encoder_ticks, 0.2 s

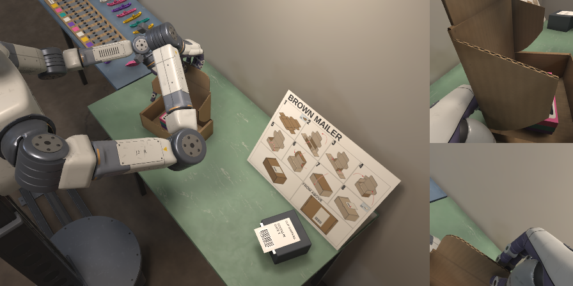R joints 60 14 -55 96 31 -92 47, 604 0 1043, 1 0 -100, 98 19 1, 3, tips 15 36 125, 21 54 126, 4 54 125, -13 52 122, -27 53 110. L joints 36 23 -37 69 79 -68 -23, 563 86 837, -37 -34 -87, -68 73 0, 96, tips 15 12 123, 21 -104 125, 4 -107 125, -12 -107 122, -28 -104 102. Torso joints 761. Base. Camera 59 -784 1927, 38 45 -81, 76 -65 0
2735,2212,1418,3135,2405,1006,2582,3,15,36,125,21,54,126,4,54,125,-13,52,122,-27,53,110,2462,2306,1632,2828,2946,1271,1781,96,15,12,123,21,-104,125,4,-107,125,-12,-107,122,-28,-104,102,761,0,0,2048

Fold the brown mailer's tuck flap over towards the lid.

2735,2212,1418,3135,2405,1007,2582,0,15,41,124,21,52,125,4,54,124,-13,51,121,-27,51,110,2463,2306,1632,2828,2946,1271,1781,96,15,13,123,21,-106,125,4,-107,125,-12,-107,121,-28,-104,103,761,0,0,2048
